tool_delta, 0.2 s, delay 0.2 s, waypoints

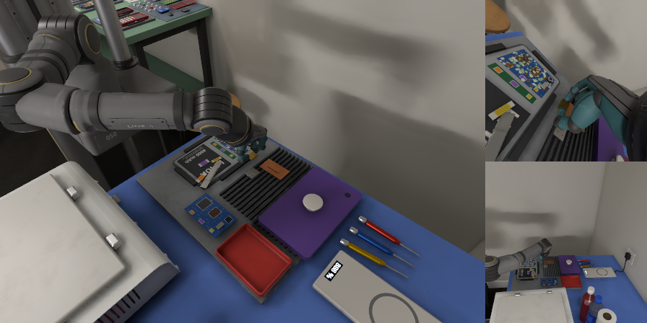R 7 465 473, 0 100 0, 71 0 70, 9, tips 15 23 91, 15 53 92, 6 38 53. Base. Camera 501, -2 71 70, 100 3 0

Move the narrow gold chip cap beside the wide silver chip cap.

R438475513500500502491t500507497i501492497m500500500 B500500500
